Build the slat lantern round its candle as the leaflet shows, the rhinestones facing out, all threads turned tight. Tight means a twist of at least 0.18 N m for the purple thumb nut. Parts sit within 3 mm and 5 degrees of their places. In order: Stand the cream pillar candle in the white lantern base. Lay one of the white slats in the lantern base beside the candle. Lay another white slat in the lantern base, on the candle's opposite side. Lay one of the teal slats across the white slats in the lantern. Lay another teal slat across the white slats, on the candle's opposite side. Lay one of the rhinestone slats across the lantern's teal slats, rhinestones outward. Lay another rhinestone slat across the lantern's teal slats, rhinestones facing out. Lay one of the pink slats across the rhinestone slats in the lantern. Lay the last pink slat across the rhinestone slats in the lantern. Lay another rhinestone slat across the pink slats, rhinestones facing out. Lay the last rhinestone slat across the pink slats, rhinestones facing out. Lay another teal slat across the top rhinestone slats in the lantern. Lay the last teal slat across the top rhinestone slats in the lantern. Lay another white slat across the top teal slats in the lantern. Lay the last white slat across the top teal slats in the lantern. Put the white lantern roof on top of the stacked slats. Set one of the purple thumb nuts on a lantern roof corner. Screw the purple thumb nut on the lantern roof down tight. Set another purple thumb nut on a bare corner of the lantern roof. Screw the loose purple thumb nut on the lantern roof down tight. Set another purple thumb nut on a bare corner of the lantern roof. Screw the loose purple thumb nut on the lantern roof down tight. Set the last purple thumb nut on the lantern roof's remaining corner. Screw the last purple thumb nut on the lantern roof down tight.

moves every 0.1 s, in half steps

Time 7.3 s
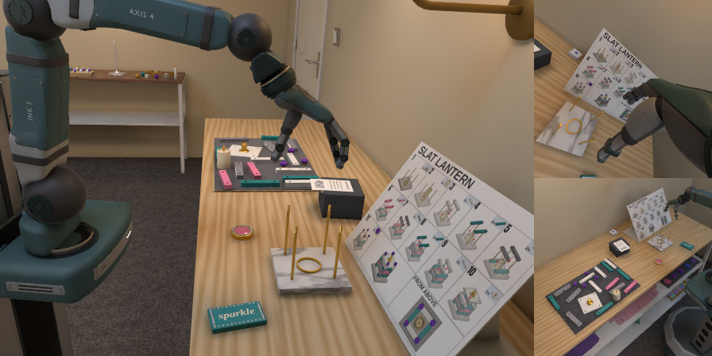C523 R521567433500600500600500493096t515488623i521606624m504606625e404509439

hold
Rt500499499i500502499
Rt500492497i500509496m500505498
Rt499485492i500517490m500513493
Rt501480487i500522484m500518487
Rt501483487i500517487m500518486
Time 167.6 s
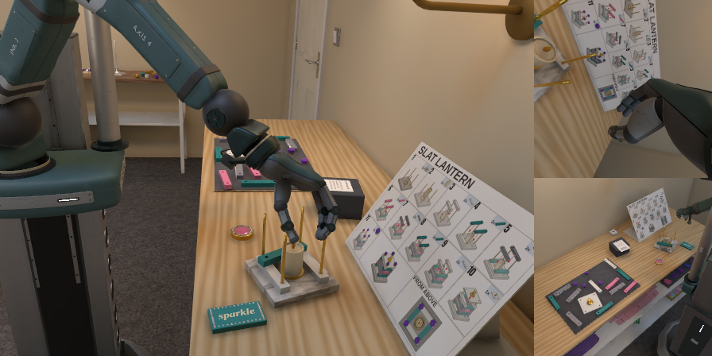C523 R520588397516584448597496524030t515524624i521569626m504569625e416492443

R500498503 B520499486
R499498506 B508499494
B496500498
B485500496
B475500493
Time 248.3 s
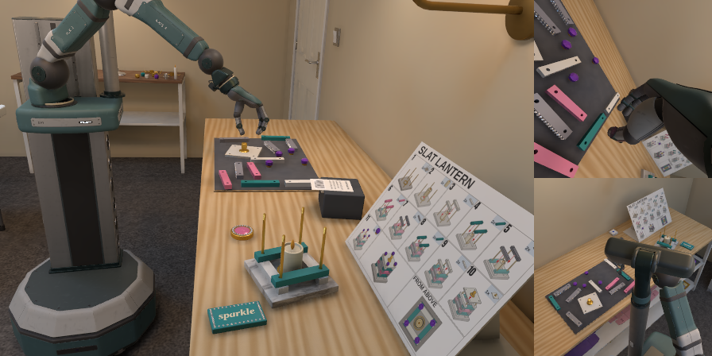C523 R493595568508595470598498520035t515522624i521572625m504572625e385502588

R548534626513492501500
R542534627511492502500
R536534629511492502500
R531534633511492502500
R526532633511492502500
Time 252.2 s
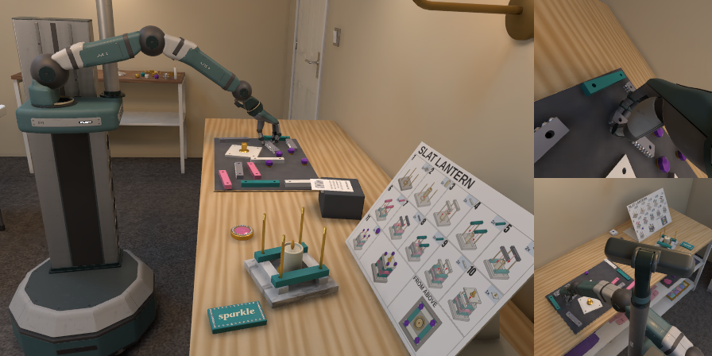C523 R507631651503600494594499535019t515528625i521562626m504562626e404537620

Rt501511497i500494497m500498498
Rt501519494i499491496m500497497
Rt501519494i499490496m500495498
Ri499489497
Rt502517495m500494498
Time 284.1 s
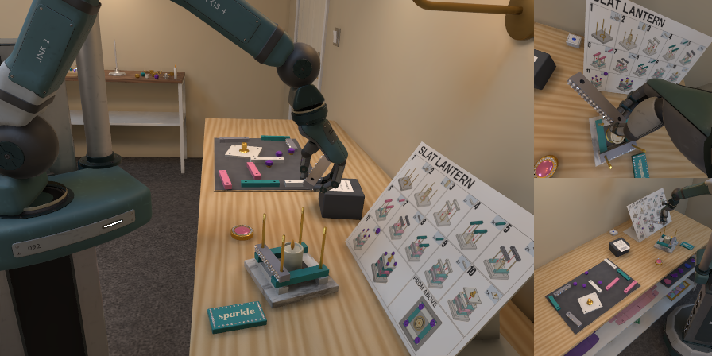C523 R526583445473590534584539462016t515530624i521561625m505561625e435486425

R497508500514566530500
R497510500509568530500t503519494i500489496
R496510501506568530500
R494510502502568530500
R494508502499568530500
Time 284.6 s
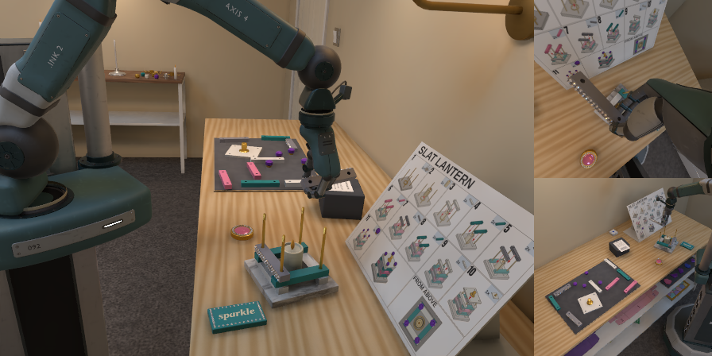C523 R525585446478580556532560426016t516530624i522561625m505561625e442490426

R495508503494568529500
R495508506489568530500
R495508506486568529500
R495506506481566528500
R493506507478564528500
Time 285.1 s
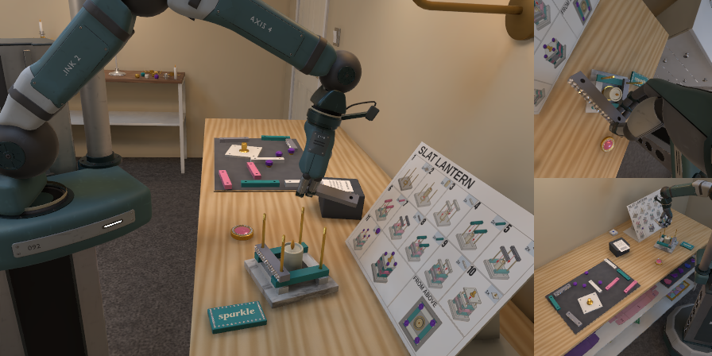C523 R524587448493583555466549420016t516530624i522561625m505561625e451497429

R494506509473564527500
R496506508467562526500
R497508510464560526500
R495510511460558523500
R497514510457554523500
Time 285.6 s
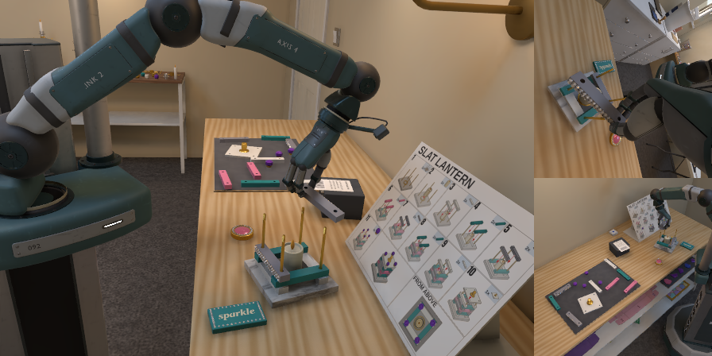C523 R523589449497595531421516441016t516530624i522561625m505561625e462508435

R499524508466540517500
R501532504477524509500
R500520500
R499506498498502501500
hold
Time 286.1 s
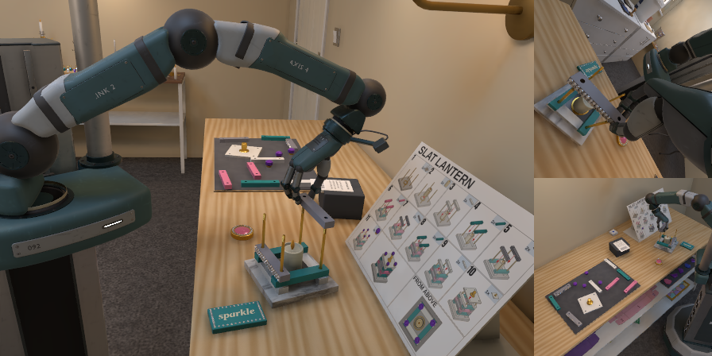C523 R523594450493599514410499457016t516530624i522561625m505561625e468517438

hold
R499500498502498499500
R499500498503498498500
R499500498
hold
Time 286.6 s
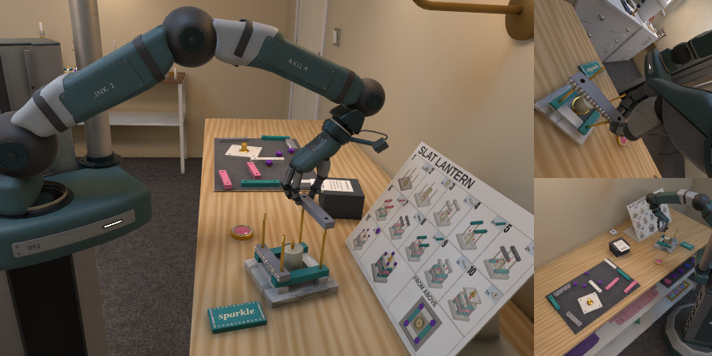C523 R523595450494599515410501456016t516530624i522561625m505561625e467517438

hold
hold
R500502500
R500506500
R498508501501498502500
R498510501
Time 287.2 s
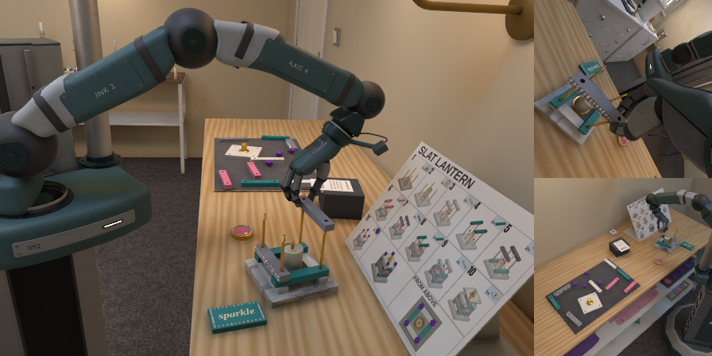C523 R523596450493599516411500455016t516530624i522561625m505561625e468517438

R500512500500500500500
R500512500
hold
hold
hold
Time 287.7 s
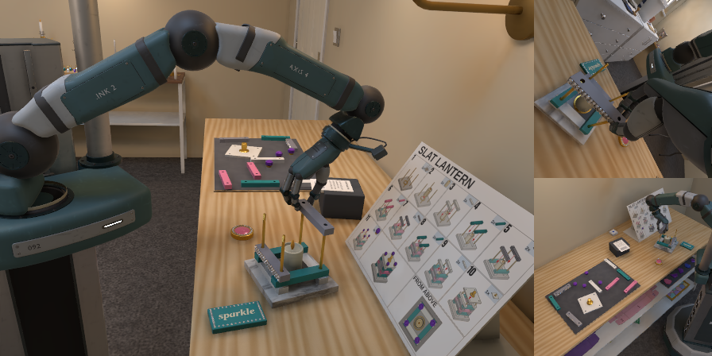C523 R523598450493599515410501456016t516530624i522561625m505561625e468518438

R500510500
R500520500
R500524500
R500524500
R500522500
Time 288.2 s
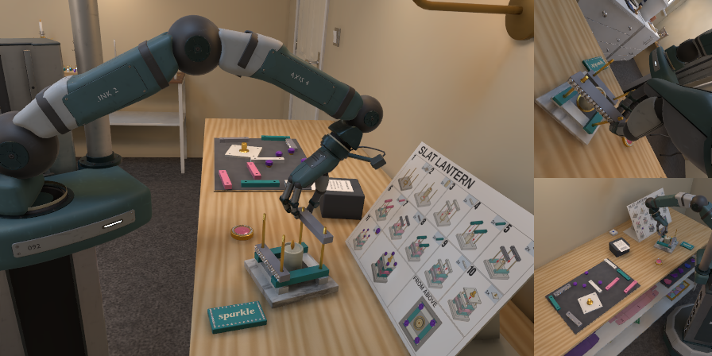C523 R523603450493599515410500456016t516530624i522561625m505561625e469520438

R500520500
R500512500
hold
hold
R499510498
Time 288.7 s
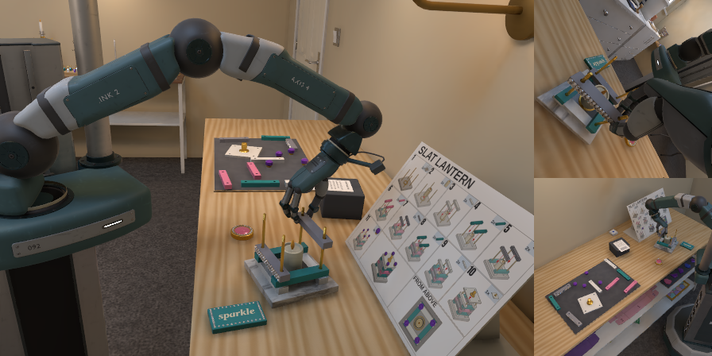C523 R523606450493599515410501456016t516530624i522561625m505561625e470521438

R499520498
R499524498
R498524501t501519494i499489497
R498522501
R500522500
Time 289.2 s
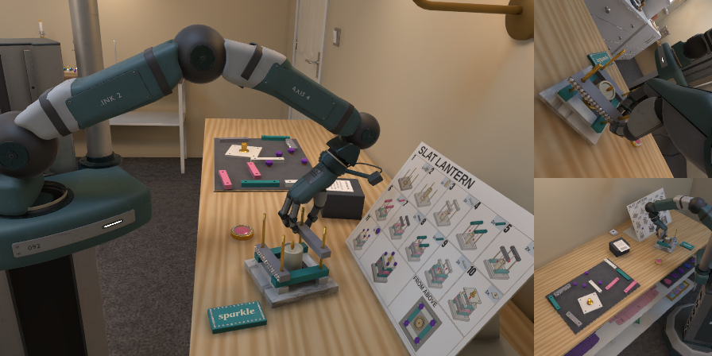C523 R523612450493599515410501456016t516530624i522562626m505561625e471524439

hold
R500504500
hold
hold
R499510498
R499520498
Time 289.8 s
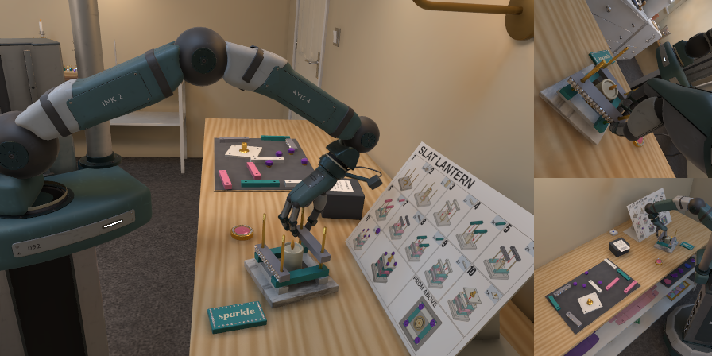C523 R523614450493599515410501456016t516530624i522562626m505561625e472525439

R500524500
R500524500
R500524500
R500520500
R500512500
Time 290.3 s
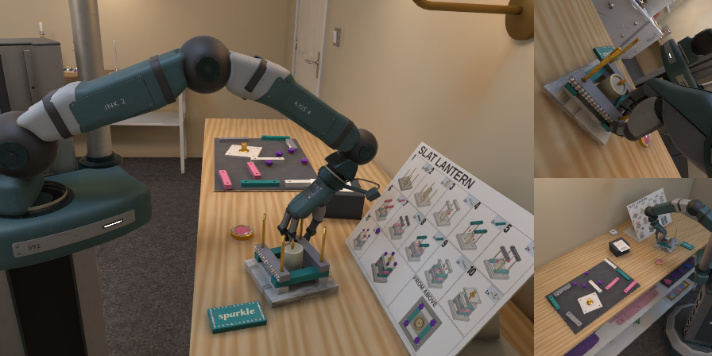C523 R523621450493599515410501456016t516530624i522561626m505561625e473528439

hold
hold
Rt500510498i499495499m500497499
R499504498500500500500t500499500i500499500m500499500
Rt500498500i500502500m500502500
Rt500496500i500505500m500504500
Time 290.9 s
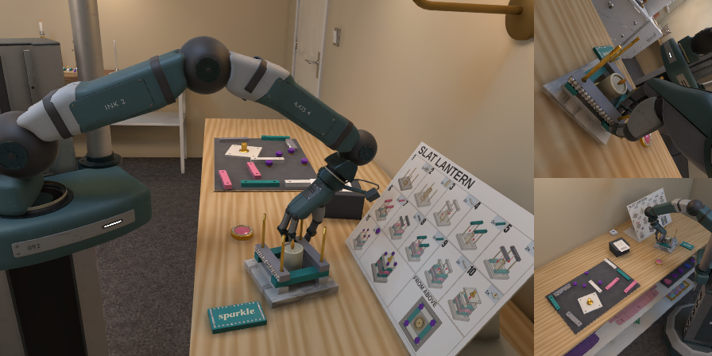C523 R523621450493599515410500456019t516527625i521561626m505562625e473528439

Rt500493500i500512500m500510500
Rt500493500i500513500
Rt500497500i500513500
hold
Ri500507500
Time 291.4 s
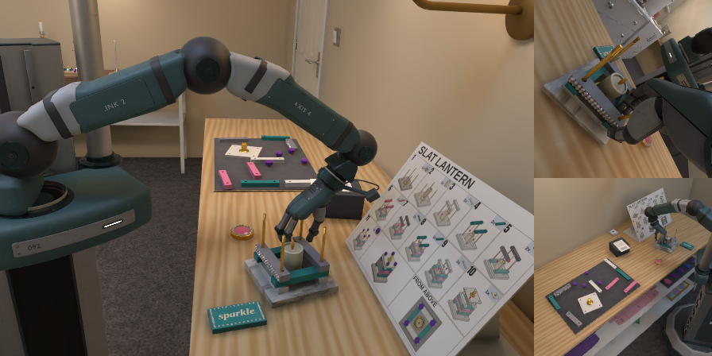C523 R523621450493599515410500456036t516521625i521573625m505572625e473528439

Rt499501500
Ri500503501
Ri500501501m499500500
hold
R500502497i500500501
Ri500499501
R495494511500498500500
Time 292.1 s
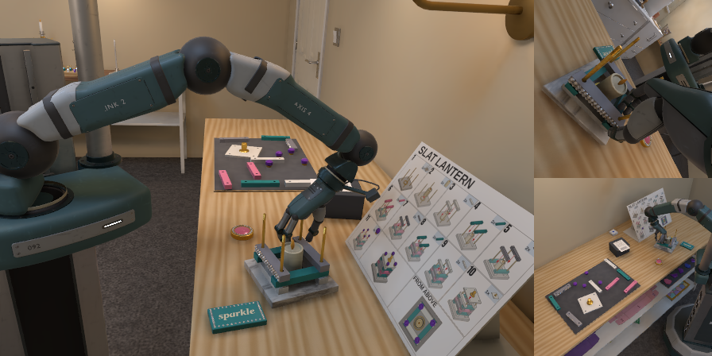C523 R523621450493599515410500456036t515522625i521575626m504572625e473528439

R488478531502492499500i500499500
R481466553510478497500i500498500
R482464572524458495500i500498499
R488472577533444494500
R495482572537438493500
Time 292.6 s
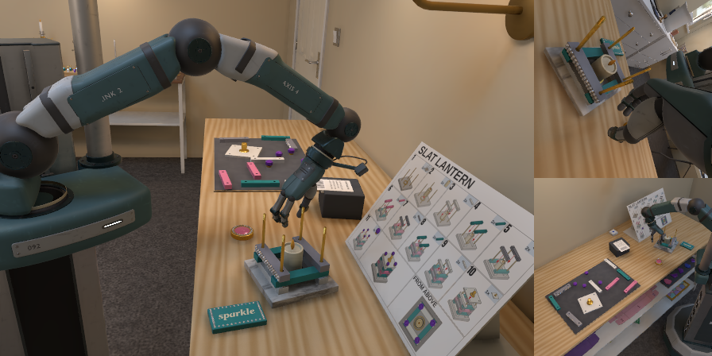C523 R519614465490596527427511433035t515522625i521572625m504572625e467521446

R500490566537436493500
R504492564537436493500
R504494564534436493500
R502494565531434492500
R502492568531432492500
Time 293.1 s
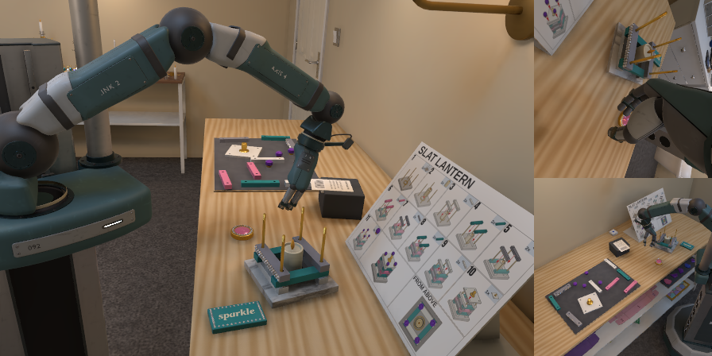C523 R519611485472584546478541411035t515522625i521572625m504572625e463517452

R503492569529432492500
R504492568527432490500
R504492568525432490500
R503492569523430491500
R503492569522430489500
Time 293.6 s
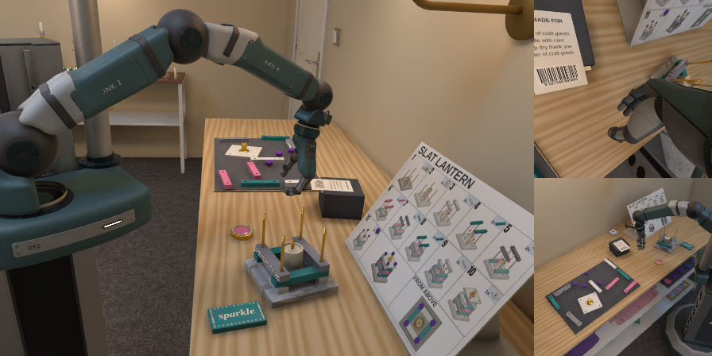C523 R518609504449577539536560429035t515522625i521572625m504572625e460519459

R501492570521430488500
R499490572518430487500
R501490573516428488500
R501492573515428487500
R499494554511446487500
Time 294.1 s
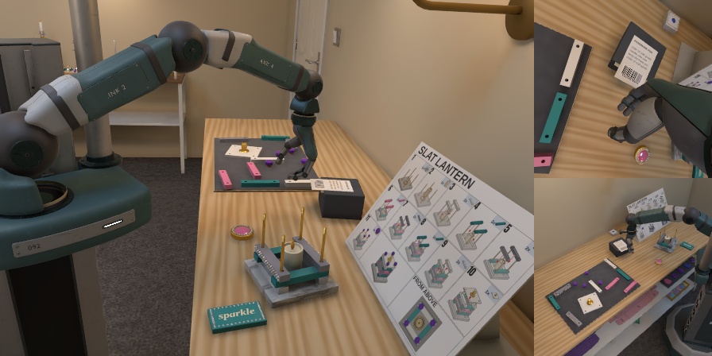C523 R518606523439578513576562479035t515522625i521572625m504572625e458524467

R499496526505474494500
hold
hold
hold
hold
B497500499
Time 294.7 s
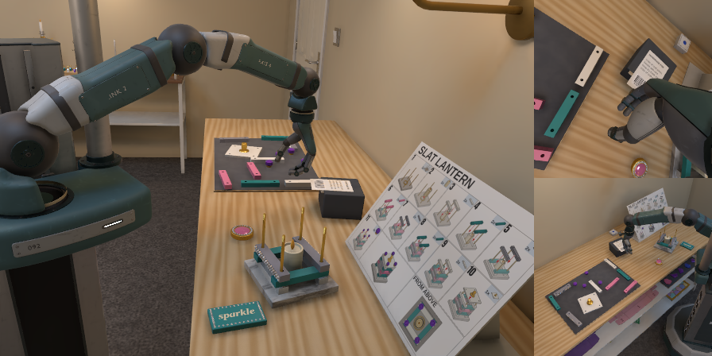C523 R518606526440580508579560489035t515522625i521572625m504572625e458525468

B489500497
B477500497
B465500501
B454499504
B446499502
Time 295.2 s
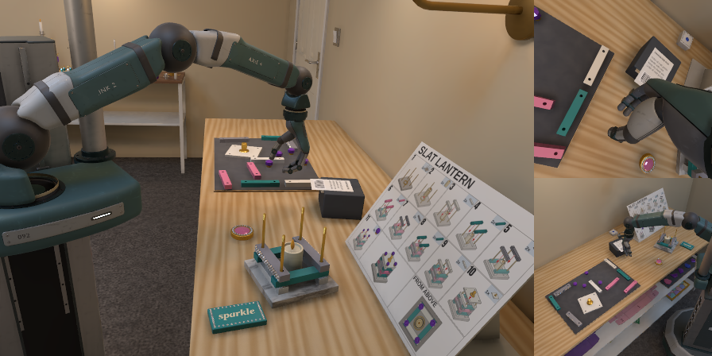C523 R512606532441580510579560486035t515522625i521572625m504572625e450525477

B440499498
B437499496
B435498495
B437498494
B442498491
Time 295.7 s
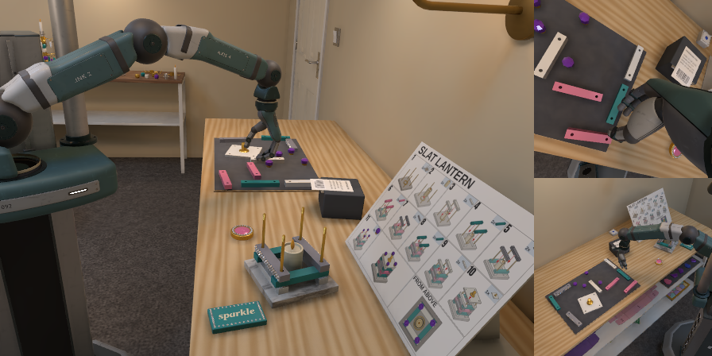C523 R493606556441580512578560484035t515522625i521572625m504572625e429525501

B449498490
B457498491
B468498492
B480498493
B492498494
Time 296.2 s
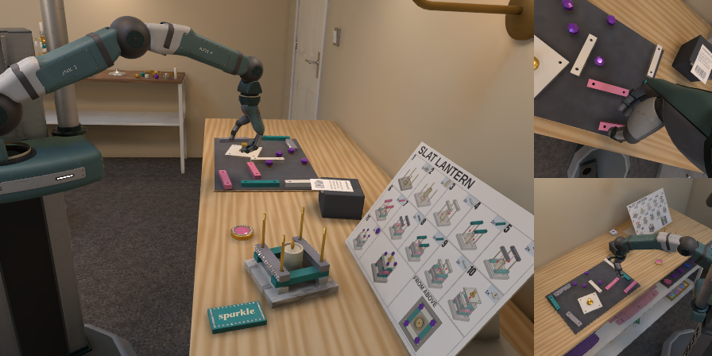C523 R482606569441580513578560483035t515522625i521572625m504572625e417525516

hold
hold
hold
hold
hold
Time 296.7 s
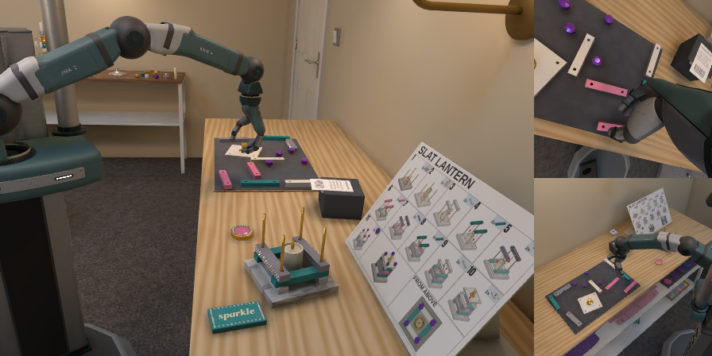C523 R483606568441580513578560482035t515522625i521572625m504572625e418525516

hold
R503482500502496496500 B500500500
R507468500506492488500
R519486499516482474500
R529518499521474458500
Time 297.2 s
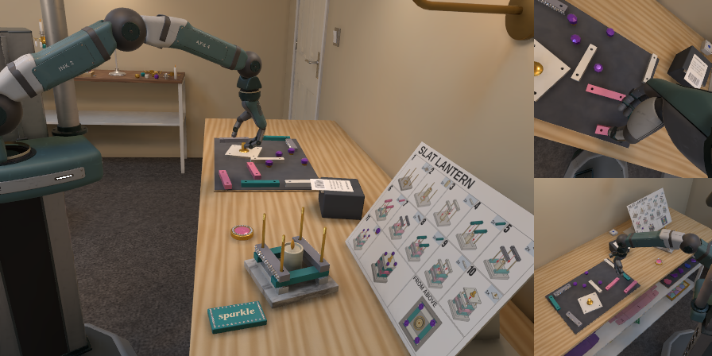C523 R485603568448584514584553491035t515522625i521572625m504572625e415519514

R533540498523470449500
R533548498521470446500
R530550498516472447500
R528550497511476450500
R520546498509484464500
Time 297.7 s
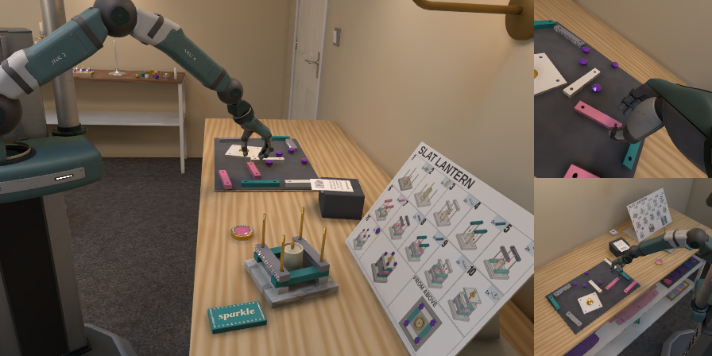C523 R495615568487597520597509521035t515522625i521572625m504572625e412513510

R512540499505492479500
R504524499
hold
hold
hold
